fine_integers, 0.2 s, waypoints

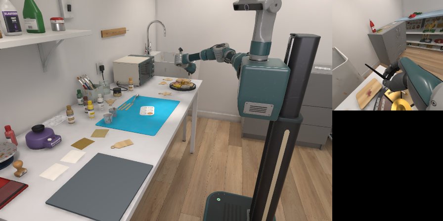R 475 -752 123, 29 -71 -64, -93 -37 0, 4, tips 15 37 125, 23 56 125, 6 56 125, -10 43 56, -22 42 51. Base. Camera 146 957 554, 26 -87 -41, -96 -29 1
47516,-75231,12319,20590,-13961,9605,374,1461,3729,12459,2322,5633,12501,554,5573,12520,-987,4268,5610,-2191,4164,5067,0,0,0

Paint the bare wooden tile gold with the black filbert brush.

46827,-72525,12222,20586,-13948,9600,0,1576,5259,11945,2180,4846,12206,528,4783,12147,-997,4289,5606,-2156,4166,5057,4,9,2
